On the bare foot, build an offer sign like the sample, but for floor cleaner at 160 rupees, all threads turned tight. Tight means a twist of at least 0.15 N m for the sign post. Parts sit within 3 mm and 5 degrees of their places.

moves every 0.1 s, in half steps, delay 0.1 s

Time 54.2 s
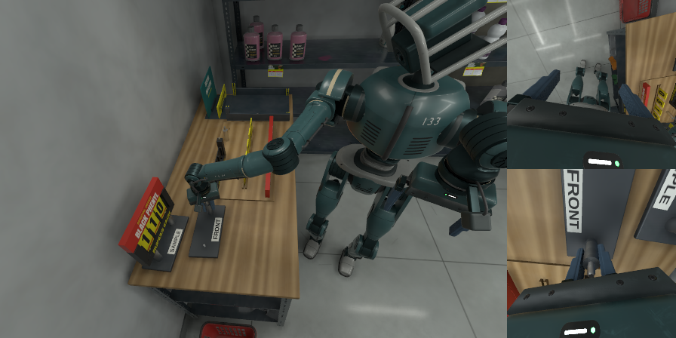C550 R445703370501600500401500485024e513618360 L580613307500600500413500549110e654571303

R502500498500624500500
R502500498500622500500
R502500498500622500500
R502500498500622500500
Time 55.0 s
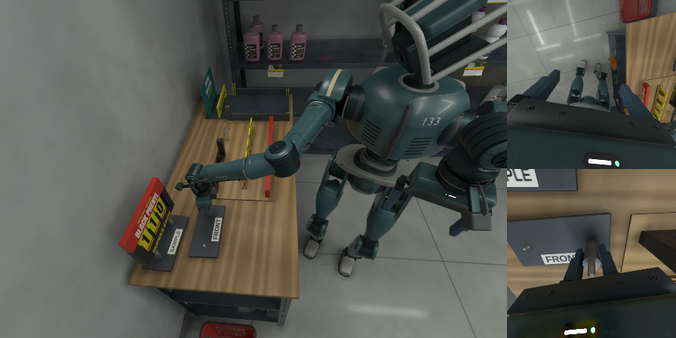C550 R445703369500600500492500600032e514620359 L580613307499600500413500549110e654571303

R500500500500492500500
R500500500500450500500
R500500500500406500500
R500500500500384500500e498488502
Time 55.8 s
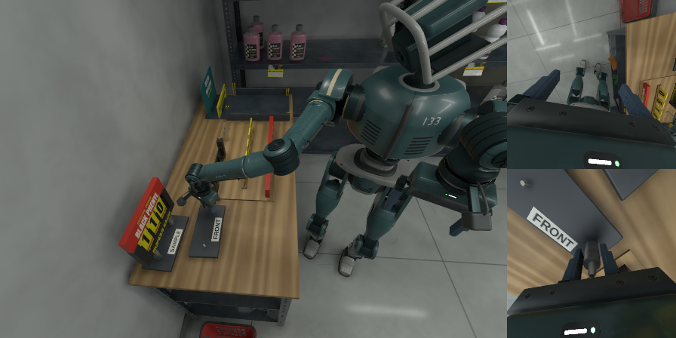C550 R445703369501600500412501548032e513619359 L580613307499600500413500549110e654570303

R500500500500380500500
R500500500500378500500
R500500500500378502500
R500500500500380502500e500488500
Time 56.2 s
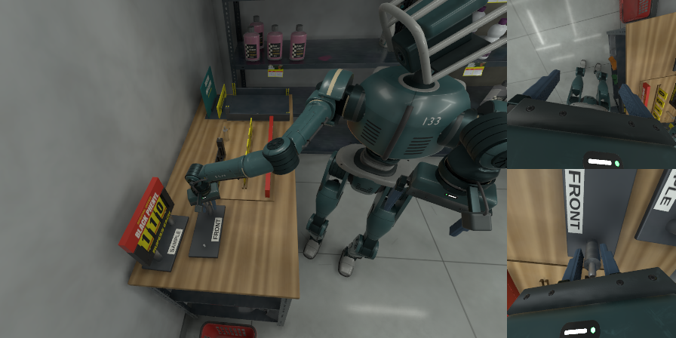C550 R445703369501600500407501463032e513618360 L580613307499600500413500549110e654570303

R500500500502380500500
R500498502502378500500
R500500500500378500500
R500500500500380500500
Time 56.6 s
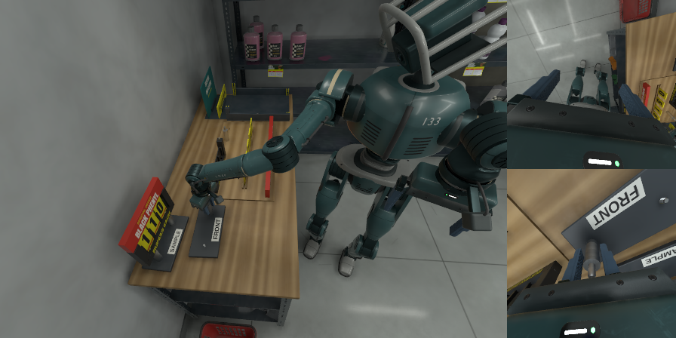C550 R445703369500600500470500405032e512616360 L580613307499600500413499549110e654571303

R500500500500380500500e493484505 Le498500500
R500500500500378500500
R500500500500378500500
R500500500500378500500
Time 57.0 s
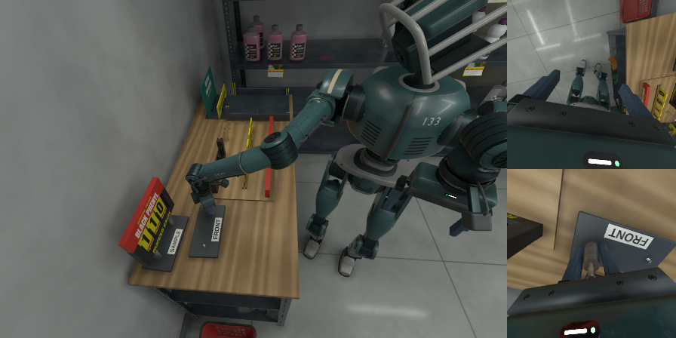C550 R445703370500600500555500416032e511613361 L580613307499600500413500549110e654571303

R500500500502380500500
R500500500502380500500
R500500500500378500500
R500500500500378500500
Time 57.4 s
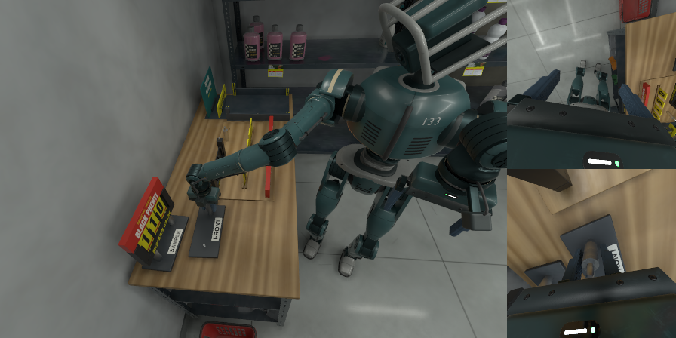C550 R445703369500600500599500490032e510611361 L580613307499600500413500549110e654571303

R500500500500380500500e485480513
R500500500500380500500
R498498500500388500500
R500500500502428500500
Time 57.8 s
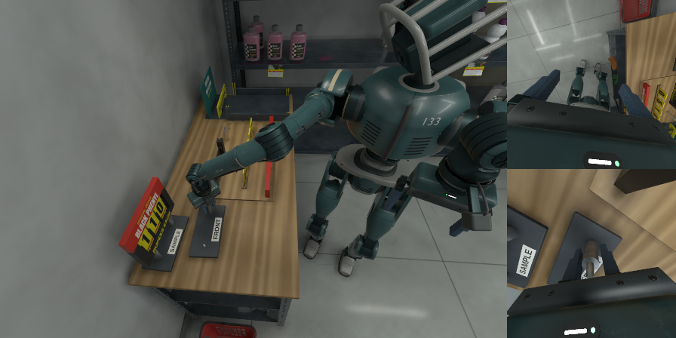C550 R445703369500600499571501571032e508607364 L580613307499600500413499549110e654571303

R500500500500472500500
hold
hold
R500500500500502500468
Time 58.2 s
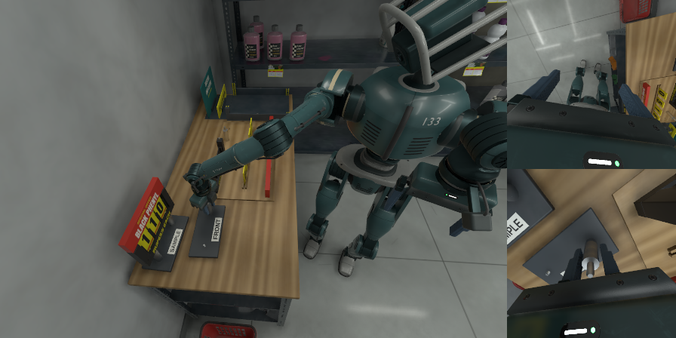C550 R445703369500600499544501590032e507606365 L580613307499600500413499549110e654571303

hold
hold
hold
R500500502500508500500
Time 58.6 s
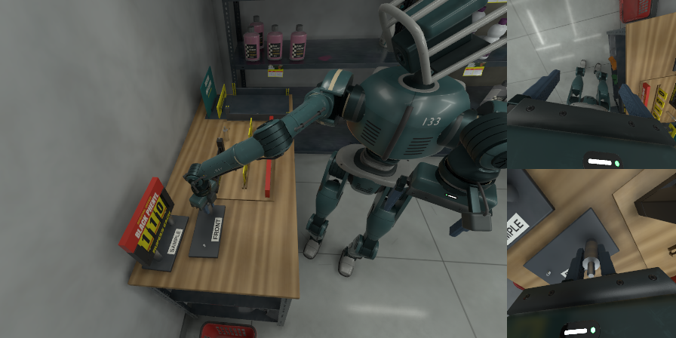C550 R445703369500600499545501589024e507606364 L580613306499600500413500549110e654571303

R500500502500548500500
R502500502500594500500
R502500502500618500500
R502500502500622500500
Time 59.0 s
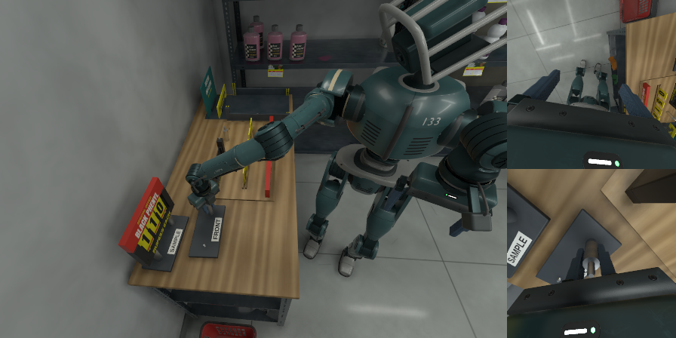C550 R445703369500600500572501569024e508608363 L580613306499600500413500549110e654571303

R502500502500622500500
R502500502498622500500
R502500502498622500500
R502500502500622500500
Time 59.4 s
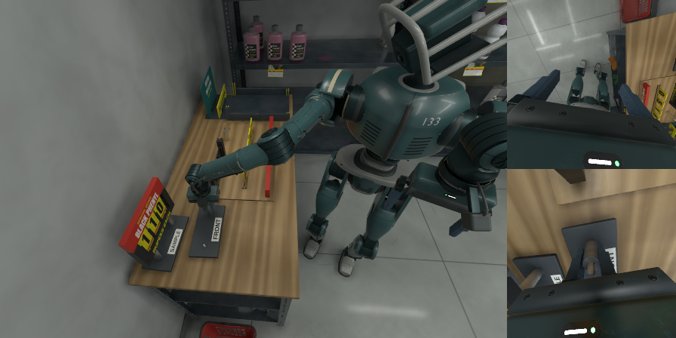C550 R445703369500600500599500488024e510611362 L580613306500600500413500549110e654571303

R504500502500622500500
R504500502500624502500
R504500502500624502500
R504500502500622500500
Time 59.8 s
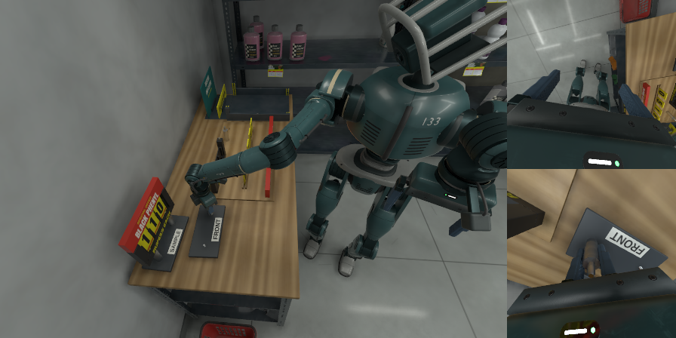C550 R444703369500600500553500415024e511614361 L580613306500600500413500549110e654571303

R504500500500622500500
R504500500500622500500
R504500500500622500500
R504500500500622500500
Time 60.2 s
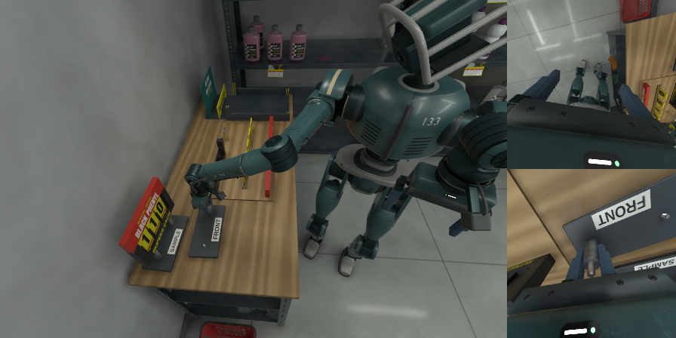C550 R444703370500600500468500405024e512617360 L580613307500600500413500549110e654571303

R504500498500624500500
R504500498500624500500
R504500498500622500500
R504500498500622500500
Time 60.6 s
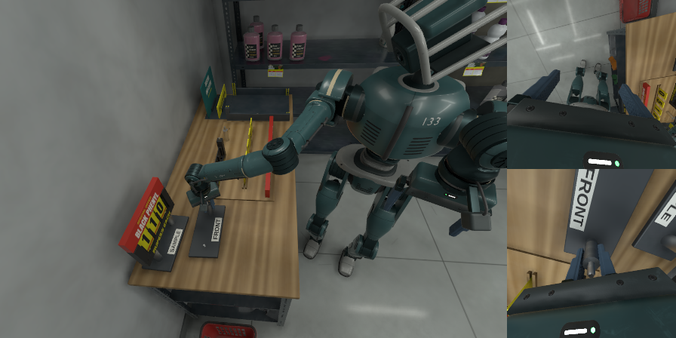C550 R445703370500600500406500465024e513618360 L580613307500600500413500549110e654571303

R502500498500622500500e504500498
R502500498500622500500
R502500498500622500500
R502500498500622500500
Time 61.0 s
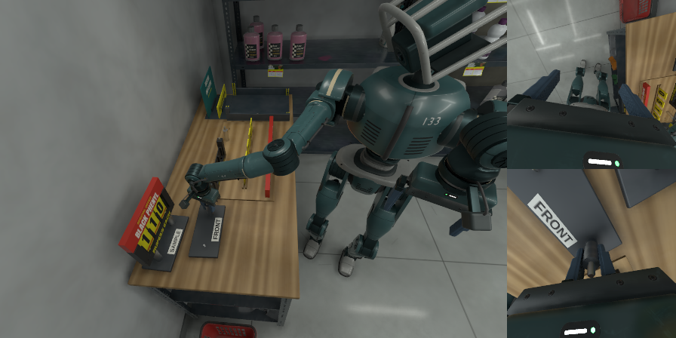C550 R445703370501600500414501551024e513619359 L580613307499600500413500549110e654570303

R502500498500622500500
R502500498500612500510
R500500500500572500508
R500500500500528500500
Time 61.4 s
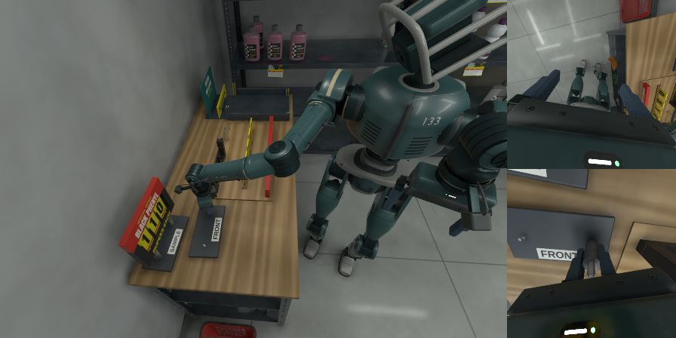C550 R445703369500600499483501599028e514621359 L580613307500600500413500549110e654571303

hold
R500500500500492500500
R500500500500450500500
R500500500500406500500
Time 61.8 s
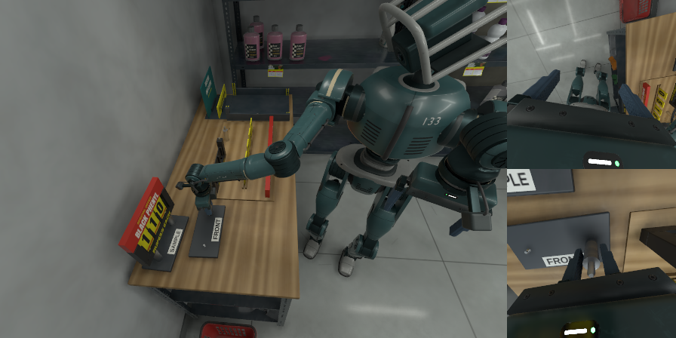C550 R445703369500600500493501600032e514621359 L580613307499600500413500549110e654571303

R500500500500384500500e496492502
R500500500500378500500
R498498500500378500500
R500500500500380500500
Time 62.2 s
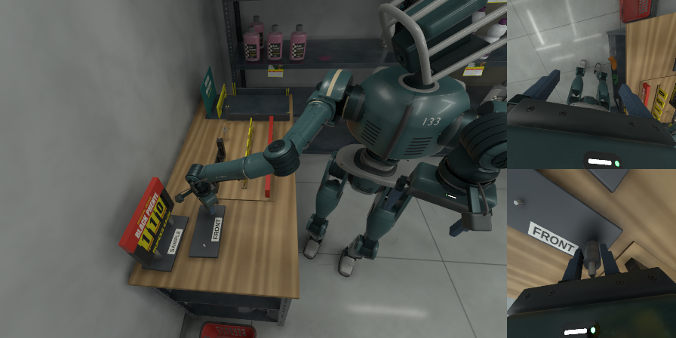C550 R445703369501600500426501567032e513620359 L580613307499600500413499549110e654571303

R500500500500380500500
R500500500500378500500
R500500500500378500500
R500500502500378502500e496488502
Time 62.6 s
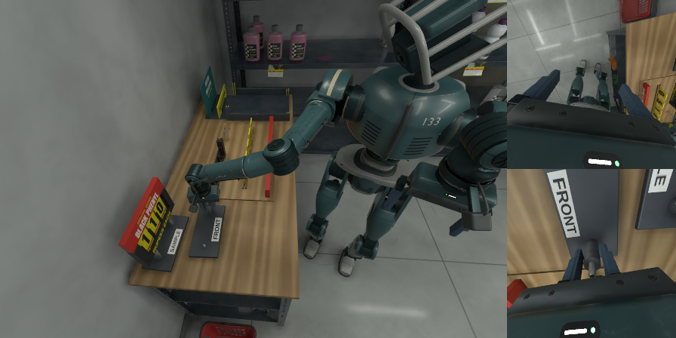C550 R445703369501600500401501485032e513619359 L580613307499600500413499549110e654571303

R500500502500380502500
R500500500500380500500
R500500500502378500500
R500498500502378500500
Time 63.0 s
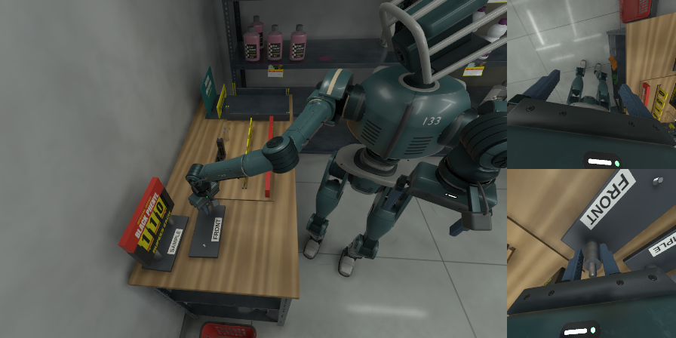C550 R445703370500600500449500414032e512617360 L580613307499600500413500549110e654570303

R500500500500380500500
R500500500500380500500e492486503
R500500500500378500500
R500500500500378500500
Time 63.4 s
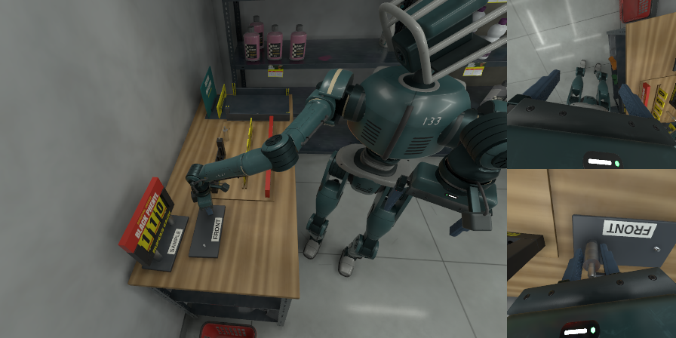C550 R445703370500600500535500406032e512615360 L580613307499600500413500549110e654570303

R500500500500380500500
R500500500500380500500
R500500500500380500500
R500500500500380500500e493482507
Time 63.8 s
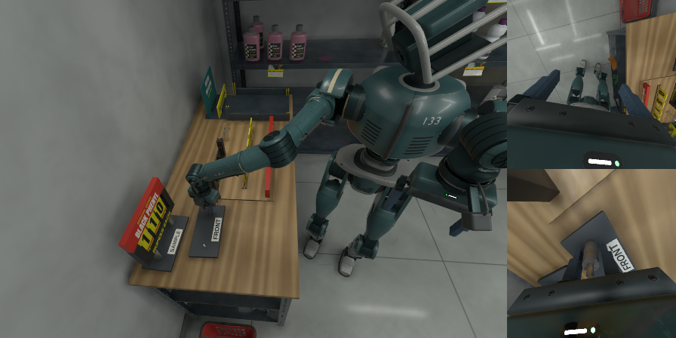C550 R445703369500600500595500468032e510613361 L580613307499600500413500549110e654570303

R500500500502378500500
R500500500502378500500
R500500500500380500500
R500500500500388500500
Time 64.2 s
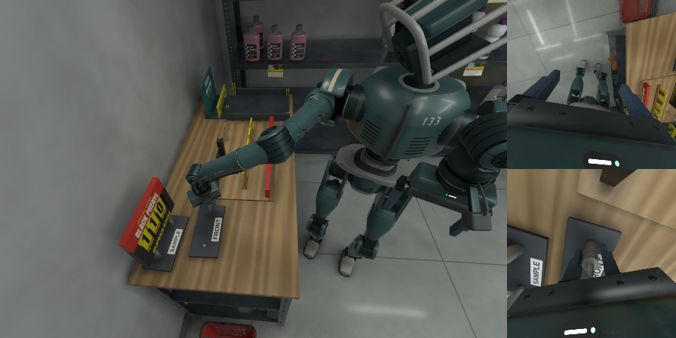C550 R445703369500600500585500553032e509609362 L580613307499600500413499549110e654570303

R500498500500428500500
R500500500
hold
hold
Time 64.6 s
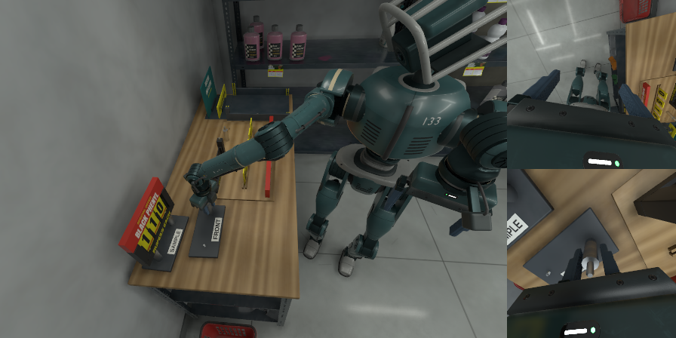C550 R445703369500600499545501589032e508607364 L580613307499600500413499549110e654570303

R500500500500500500468
hold
hold
hold
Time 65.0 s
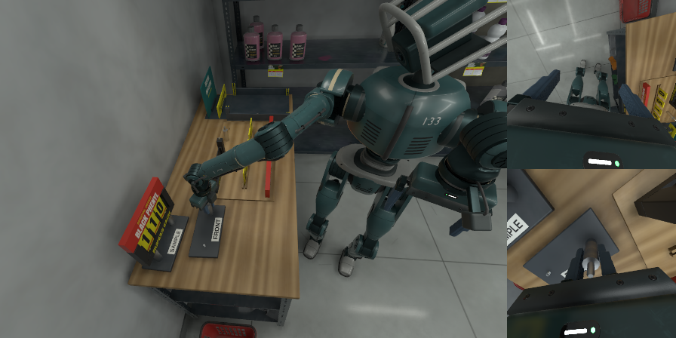C550 R445703369500600499545501589025e508607364 L580613307499600500413500549110e654570303

R502500502500508500500
R502500502500550500500
R502500502500594500500
R502500502500616500500
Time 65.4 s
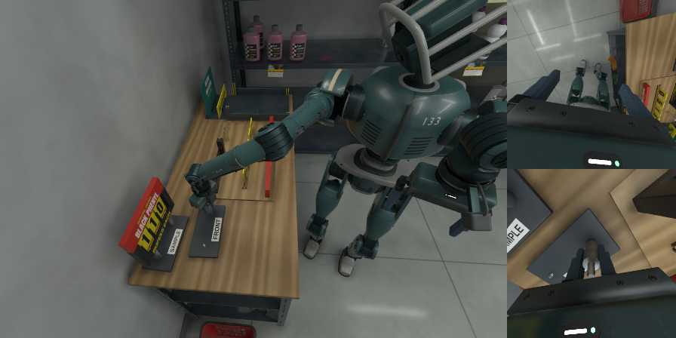C550 R445703369500600499557501582024e508608363 L580613306500600500413500549110e654570303

R502500502500622500500
R502500502500624500500
R502500502498622500500
R502500502498622500500
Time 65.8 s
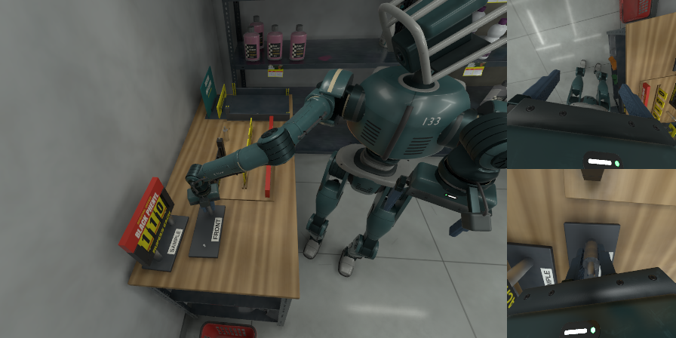C550 R445703369500600500599500510024e510611362 L580613306500600500413500549110e654570303

R502500502500624500500
R504500502500624500500
R504500502500622502500
R504500502500622502500
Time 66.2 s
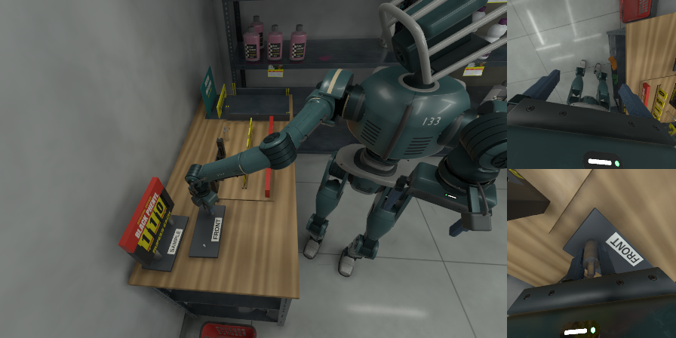C550 R444703369500600500571500429024e511614361 L580613307500600500413500549110e654570303

R504500500500624502500
R504500500500624500500
R504500500500622500500
R504500500500622500500
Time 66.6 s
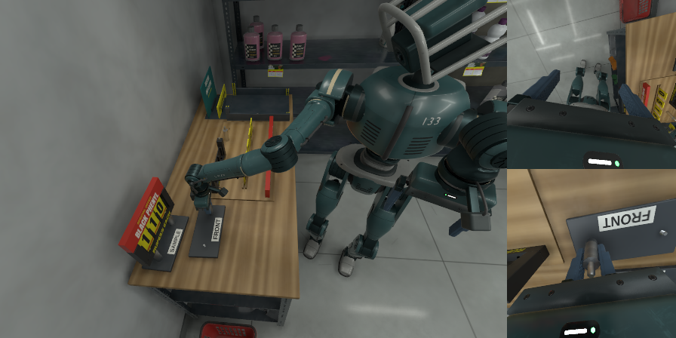C550 R444703369500600500490500401024e512617360 L580613307500600500413500549110e654570303

R504500500500622500500
R504500498500622500500e502500498
R504500498500622500500
R504500498500624500500
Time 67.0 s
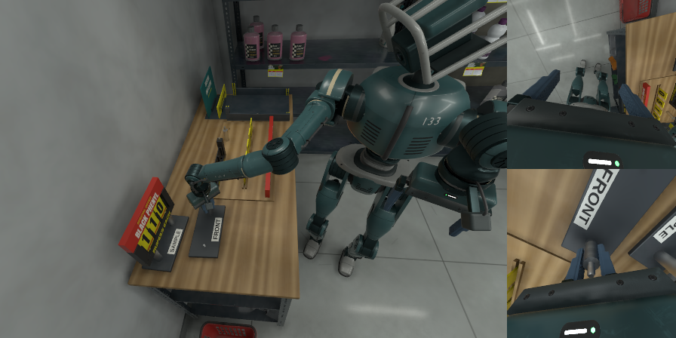C550 R445703370501600500417500445024e512618360 L580613307500600500413500549110e654571303

R504500498500624500500
R502500498500622500500
R502500498500622500500
R502500498500622500500
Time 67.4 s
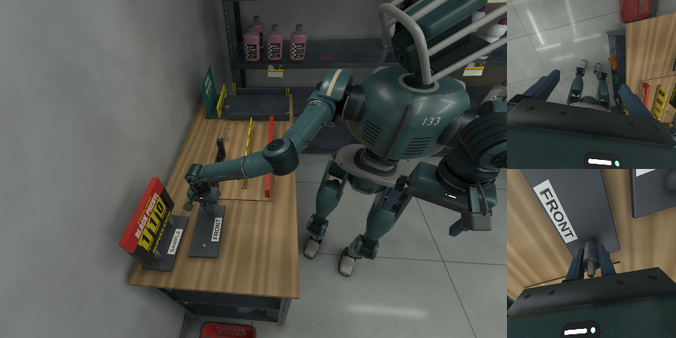C550 R445703370501600500405501530024e513619359 L580613307499600500413500549110e654571303

R502500498500622500500
R502500498500620500500
R502500498500612500510
R502500500500572500508
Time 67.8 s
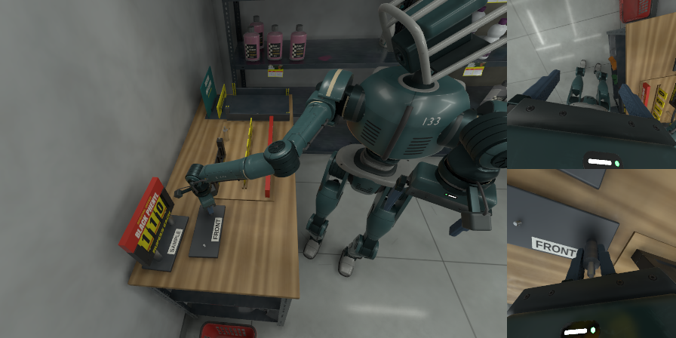C550 R445703370500600500463501593024e514621359 L580613307499600500413500549110e654571303

R500500500500528500500
hold
R498500500500492500500
R500500502500450500500
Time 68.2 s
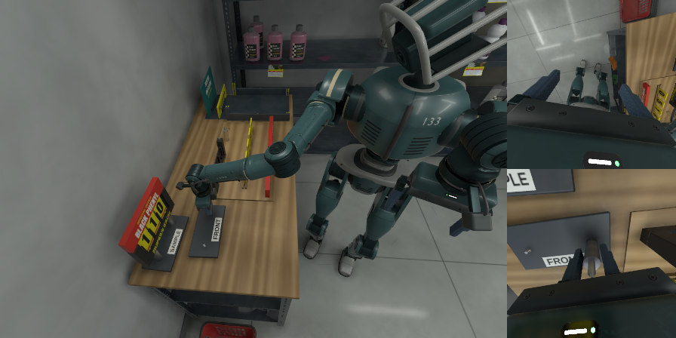C550 R445703369500600499495501600032e514621359 L580613307499600500413500549110e654571303

R500500500500406500500
R500500500500384500500e496490502
R500500500500380500500
R500498502500380502500
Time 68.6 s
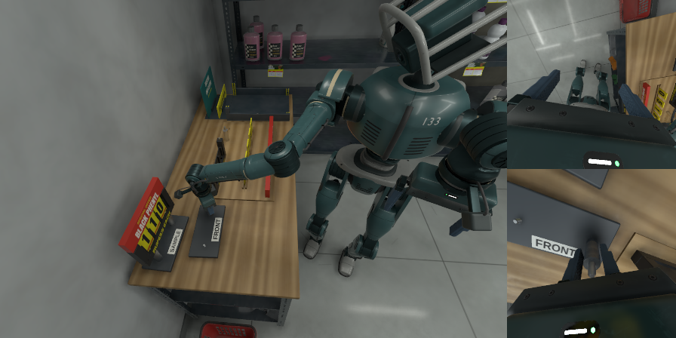C550 R445703369501600499442501581032e513620359 L580613307499600500413500549110e654571303

R500500500500378500500
R500500498502378500500
R500500500502380500500
R500500500500380500500
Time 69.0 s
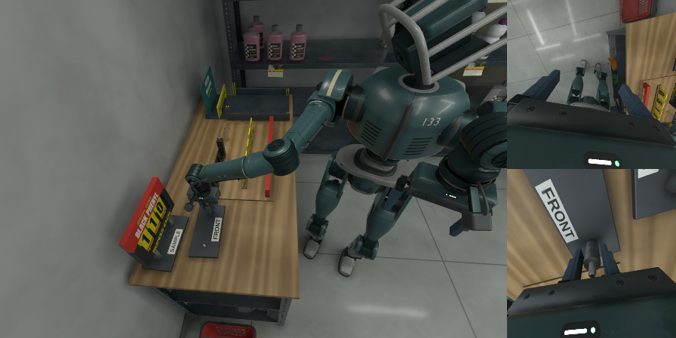C550 R445703369500600500400500506032e513619359 L580613307499600500413499549110e654571303

R500500500500378500500
R500500500500378500500e498488502
R500500500500380500500
R500500500500380500500
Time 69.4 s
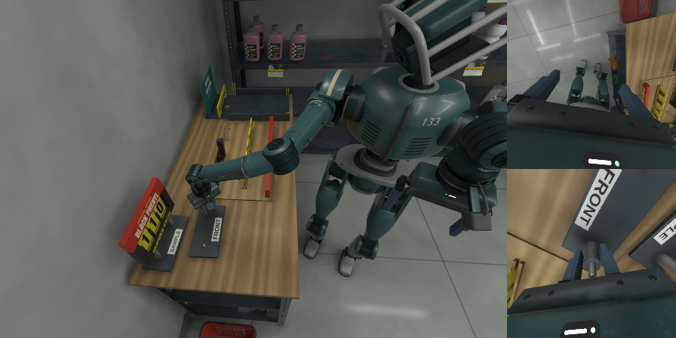C550 R445703369500600500432500427032e513618360 L580613307499600500413500549110e654571303

R500500500500380500500
R500500500500380500500
R500500502500380500500
R500500502500378500500e494486503
